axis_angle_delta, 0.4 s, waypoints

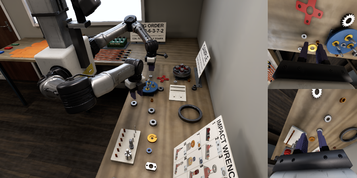R 447 -129 179, 0 0 -100, 68 73 1, 32. L 475 268 112, 0 1 -100, 0 -100 -1, 26. Base. Camera 623 -770 727, -22 76 -61, 97 22 -8

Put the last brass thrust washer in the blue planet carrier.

right position: 0.0 0.0 0.0
left position: -4.2 -13.7 -0.6; rotation: -0.93 0.35 -0.14 0.3; gripper: 1.7
base: 0.0 0.0 0.0
